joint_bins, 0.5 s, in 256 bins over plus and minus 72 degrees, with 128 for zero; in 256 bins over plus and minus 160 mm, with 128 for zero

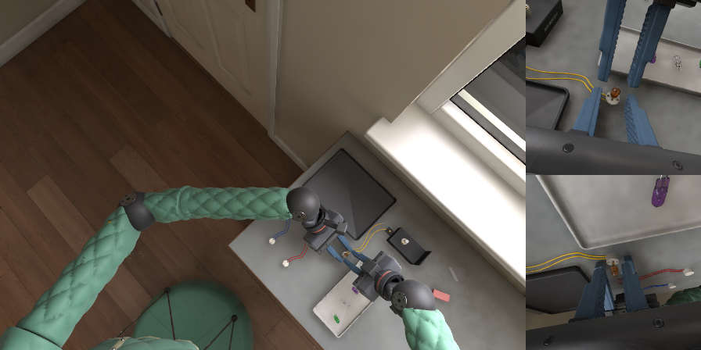R joints 48 126 -69 136 129 -37 -56, 395 -556 41, 39 42 -82, -73 68 0, 21. L joints 59 -15 -73 88 92 -68 139, 412 -537 15, -56 -60 -57, -73 68 1, 29. Torso joints 465. Camera 416 -332 1018, 21 2 -98, 2 -100 -2

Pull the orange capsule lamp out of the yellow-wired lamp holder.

128 128 128 128 128 128 128 49 128 128 128 128 127 128 128 35 128
